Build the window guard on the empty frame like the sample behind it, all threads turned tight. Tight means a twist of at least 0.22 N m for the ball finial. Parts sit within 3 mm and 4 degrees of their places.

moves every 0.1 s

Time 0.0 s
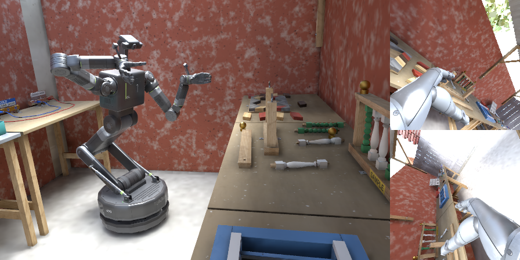C515 R427523612587502452455540420096t515488623i521606624m504606625r487607622l472604602e323513640 L504549733499499400401515501096t515512623i521394624m504394625r487393622l472396602e449622804

R500499501 L500499501
hold
Ri501500500r500489501l500498501
Ri502500500m501500500r500458494l502476507
R499498502i502500500m502500500r502437467l506446496
Rm502500500r503451448l507440468
Rl505463455
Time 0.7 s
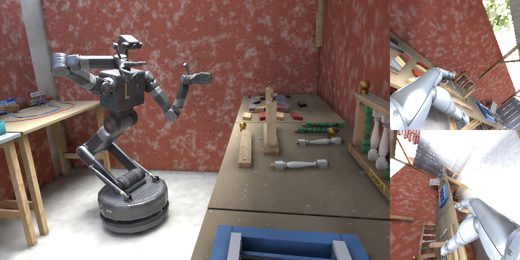C515 R427523612587502452455540420096t515488623i523605624m506606625r489542589l477548596e323513640 L504549733499499400401515501096t515512623i521394624m504394625r487393622l472396602e449622804

Rl501490466
Rl500500486
Rr500500498l500502495
Rr500501496l500501497
Li501500500r500511501l500502501
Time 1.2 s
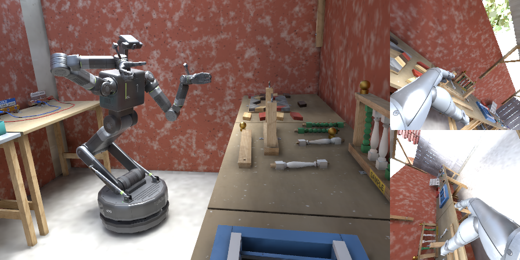C515 R427523612587502452455540420096t515488623i523606624m506606625r490540568l478539561e323513640 L504549733499499400401515501096t515512623i521394624m504394625r487394622l472396602e449622804

Rr500500498 Li502500500m501500500r500542494l502524507
Rr500500499 Li502500500m502500500r502563467l506554496
Lr503549448l507560468
Ll505537455
Ll501510466
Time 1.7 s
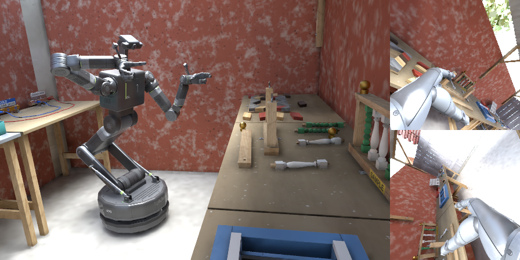C515 R427523612587502452455540420096t515488623i523606624m506606625r490540566l478539560e323513640 L504549733499499400401515501096t515512623i523394624m506394625r490460574l479462576e449622804

Ll500500486
Lr500500498l500498495
R499495501e499495502 L499495502r500500496l500499497
R498487502e497483506 L498487502e498489502
R497477503499500499500e496470509 L497477502499500499500e497478503
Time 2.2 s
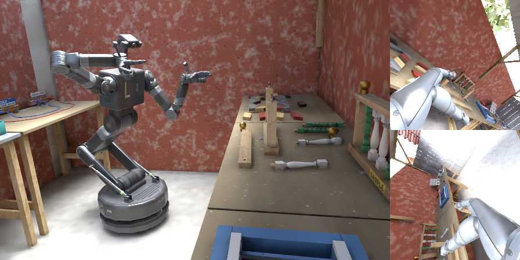C515 R427519612587501452455540420096t515488623i523606624m506606625r490540566l478539560e322510641 L504545733499499400401515501096t515512623i523394624m506394625r490460567l478461560e449620804

R497471503e496463511 L497472502e497473503
R498470502e498463510 L499471502e498472502
R500475501e499467508 L501475501e497473502
R502479500e500469506 L501479500e495475502
R502482500e502471505 L501483500e493477503
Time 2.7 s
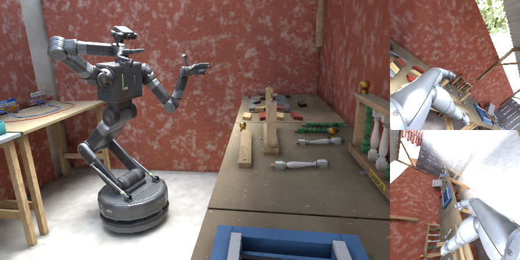C515 R426507612588501452455540420096t515488623i523606624m506606625r490540566l478539560e321493646 L504533733499498400401516501096t515512623i523394624m506394625r490460567l478461560e448607806

R502488500e503474503 L501488500e490480504
R502495500501500501500e503484501 L502495500501500501500e492488503
Re502494500 Le496496501
L501502501
hold
